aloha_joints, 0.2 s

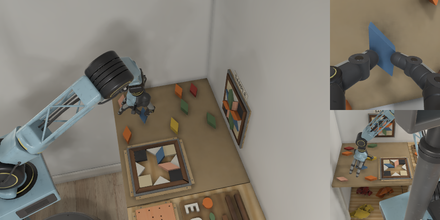R joints 16 53 44 110 -61 34 -68, 682 213 75, 10 9 -99, -69 72 0, 16, tips 0 -21 176, 30 112 167, 0 18 178, -30 112 167. Torso joints 580. Base. Camera 255 -829 1376, 31 58 -76, 86 -51 -4
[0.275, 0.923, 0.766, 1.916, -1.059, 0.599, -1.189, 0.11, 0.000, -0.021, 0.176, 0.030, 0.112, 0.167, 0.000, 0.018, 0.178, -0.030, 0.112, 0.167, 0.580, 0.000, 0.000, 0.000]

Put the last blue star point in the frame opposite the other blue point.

[0.356, 0.885, 0.758, 1.996, -1.082, 0.560, -1.168, 0.01, 0.000, -0.019, 0.175, 0.030, 0.111, 0.167, 0.000, 0.013, 0.176, -0.030, 0.112, 0.167, 0.579, 0.000, 0.000, 0.000]
